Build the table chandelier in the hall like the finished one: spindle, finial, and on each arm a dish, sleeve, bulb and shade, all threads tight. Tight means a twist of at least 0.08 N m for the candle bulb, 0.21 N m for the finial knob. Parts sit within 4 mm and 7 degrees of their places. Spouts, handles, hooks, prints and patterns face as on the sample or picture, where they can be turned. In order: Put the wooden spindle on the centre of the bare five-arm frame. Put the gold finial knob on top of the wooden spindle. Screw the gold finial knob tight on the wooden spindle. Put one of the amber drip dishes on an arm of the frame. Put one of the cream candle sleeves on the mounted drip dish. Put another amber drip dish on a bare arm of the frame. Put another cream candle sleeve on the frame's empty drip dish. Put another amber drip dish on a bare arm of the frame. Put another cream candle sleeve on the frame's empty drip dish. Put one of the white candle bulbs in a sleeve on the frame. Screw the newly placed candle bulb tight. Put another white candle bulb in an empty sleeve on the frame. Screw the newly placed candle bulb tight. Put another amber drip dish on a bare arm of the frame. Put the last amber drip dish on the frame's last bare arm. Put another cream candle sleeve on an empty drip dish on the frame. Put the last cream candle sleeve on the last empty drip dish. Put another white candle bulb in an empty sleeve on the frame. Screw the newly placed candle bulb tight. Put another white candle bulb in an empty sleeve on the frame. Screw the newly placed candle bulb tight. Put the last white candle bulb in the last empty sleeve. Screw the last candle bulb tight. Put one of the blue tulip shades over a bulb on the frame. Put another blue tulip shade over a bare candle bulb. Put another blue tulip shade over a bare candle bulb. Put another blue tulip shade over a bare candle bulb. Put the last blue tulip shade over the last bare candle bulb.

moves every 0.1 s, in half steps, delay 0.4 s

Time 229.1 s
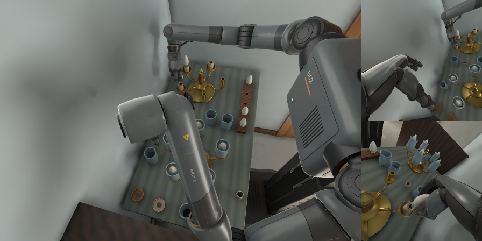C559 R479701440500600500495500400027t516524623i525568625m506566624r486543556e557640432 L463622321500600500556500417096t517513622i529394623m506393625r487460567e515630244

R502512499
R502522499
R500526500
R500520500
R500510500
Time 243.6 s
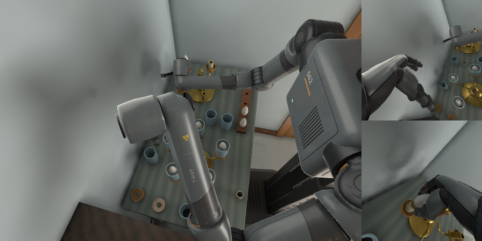C559 R480707440500600500468500595040t516518624i526575625m506574625r487541559e575670404 L463622320500600500556500417096t517513622i529394623m506393625r487460567e515630244

R498498501500392500500
R498498501498394501500r500500501
R500498500498396499500t501500500r500500501
R499498502498398499500
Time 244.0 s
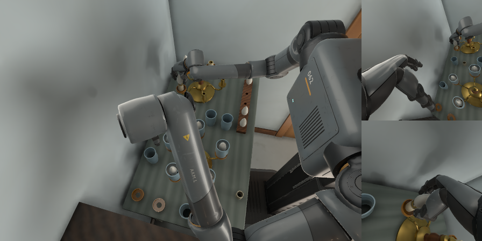C559 R480708441501600501409501542043t516517624i526577625m506577625r487540565e590664419 L463622321500600500556500417096t517513622i529394623m506393625r487460567e515630244

R499498504498400501500e449448540
R497496503498400501500
R496496499496398499500
R497494497496400499500
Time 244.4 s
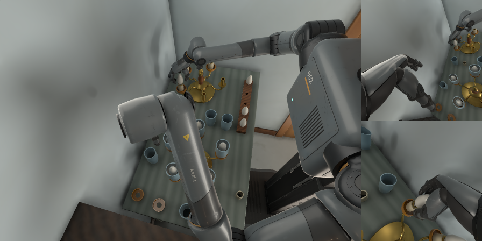C559 R480708440501600501403502474043t517517624i526576625m506577625r487540566e590648436 L463622321500600500556500417096t517513622i529394623m506393625r487460567e515630244

R497496497498414499500
R499496498499438498500
R499496498499470498500
hold
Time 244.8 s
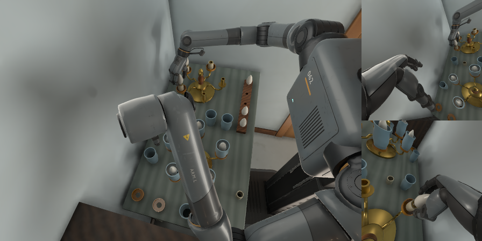C559 R480708440499600500455500411043t517517624i526576625m506577625r487540567e572642438 L463622321500600500556500417096t517513622i529394623m506393625r487460567e515630244

hold
R502498501
R501500502500502500500t500505500i500495500m500496500
R500500500500504500500t500510500i499490500m500490500
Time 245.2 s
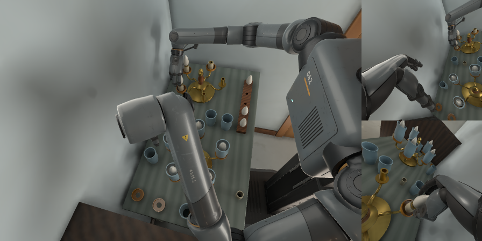C559 R479707440500600500474500403043t517517624i526576625m506577625r487540567e563640435 L463622321500600500556500417096t517513622i529394623m506393625r487460567e515630244

R500500500500508500500t500512500i499488500m500488500
R500500500500508500500t500501500i500500499m500500499
R501500498500516500500t500504498i500501499m500503499r500500499
R500500500500540500500t501510497i500498498m500500498r500500497
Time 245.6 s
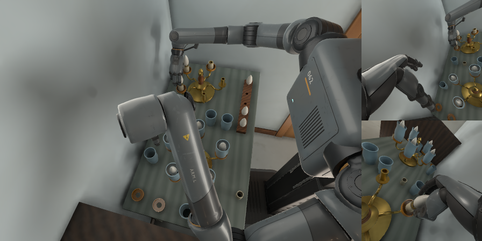C559 R480707440500600500472500404034t517521624i526571625m506572625r487540567e563640436 L463622321500600500556500417096t517513622i529394623m506393625r487460567e515630244

R500500500500564500500t502513497i500495499m500496499
R502500499501588502500r500500497
R502500499501602502500t502513497i499493499m500496499r500500497
R501500498501602502500m500496499r500500497e582538482
